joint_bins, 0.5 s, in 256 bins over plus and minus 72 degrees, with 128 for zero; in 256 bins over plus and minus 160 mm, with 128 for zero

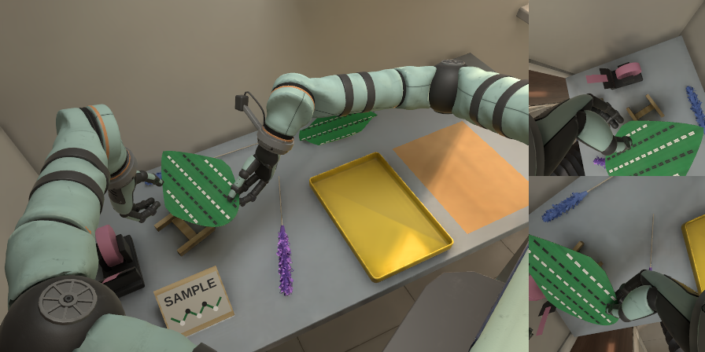R joints 64 40 -49 94 -118 79 -50, 529 2 949, 12 95 -27, -3 -27 -96, 0, tips 13 34 104, 18 42 105, 3 44 105. L joints 108 44 -101 66 -84 85 -72, 611 103 1002, 7 -70 -71, 6 -71 71, 24, tips 12 -21 104, 18 -57 106, 4 -58 105. Torso joints 240. Base. Camera 147 282 1569, 46 -44 -77, -76 -65 -8

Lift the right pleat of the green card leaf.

113 145 144 162 135 128 135 0 128 128 128 128 128 128 128 128 128 128 128 128 128 128 129 128 78 128 128 128 128 128 128 128 128 128 128 128 128 128
